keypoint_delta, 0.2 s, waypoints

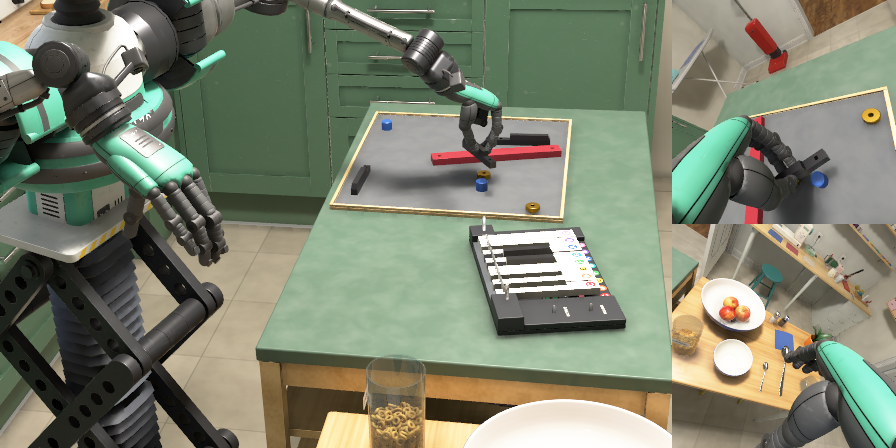R -207 576 1098, 1 100 0, 89 -1 -45, 96, tips 15 -12 123, 21 106 124, 4 106 125, -13 107 122, -28 104 102. L 230 825 1887, 2 100 1, -94 2 -34, 6, tips 15 -36 124, 23 -57 126, 7 -57 125, -10 -42 56, -22 -42 51. Base. Camera 915, -2 46 89, 100 4 0

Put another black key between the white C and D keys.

R500500500t500500500 L503500445505501506496501492t502484494i499508497m499508496r500500500l501501501 B500500500
